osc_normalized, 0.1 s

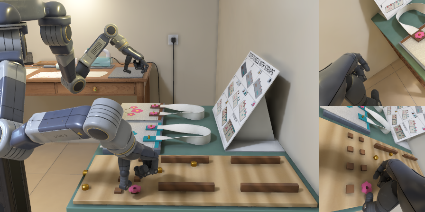R 470 -427 39, 0 0 -100, 50 87 0, 20, tips 16 22 107, 17 72 108, 6 43 74, -10 40 66, -21 39 60. L 374 439 128, 0 0 -100, -100 0 0, 30, tips 16 -16 107, 16 -78 108, 6 -44 74, -10 -40 66, -21 -39 60. Base. Camera 571 -1152 473, -5 95 -30, 100 5 -1

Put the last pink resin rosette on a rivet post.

[-0.001, 0.001, -0.033, 0.000, 0.000, 0.000, 0.59, 0.000, 0.000, 0.000, 0.000, 0.000, 0.000, 0.000, 0.000, 0.000, 0.000, 0.000, 0.000, 0.000, 0.000, 0.000, 0.000, 0.000, 0.000, 0.000, 0.000, 0.000, 0.37, 0.000, 0.000, 0.000, 0.000, 0.000, 0.000, 0.000, 0.000, 0.000, 0.000, 0.000, 0.000, 0.000, 0.000, 0.000, 0.000, 0.000, 0.000]
